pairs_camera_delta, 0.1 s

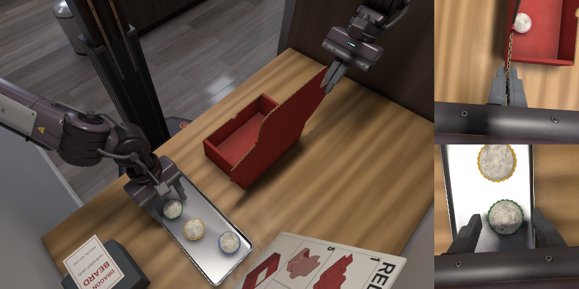R -113 147 639, 25 70 67, -71 60 -36, 66. L 260 -137 635, -32 74 60, -70 -61 38, 2. Base. Camera 1448, -4 -55 -84

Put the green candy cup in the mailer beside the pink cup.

R: position x=+2 y=+5 z=+9 rotation rx=-0.1 ry=+0.0 rz=+0.0 | L: position x=+0 y=+0 z=+0 rotation rx=+0.1 ry=+0.0 rz=+0.0 grip=-2 | base forward=+0 left=+0 turn_left=+0.0
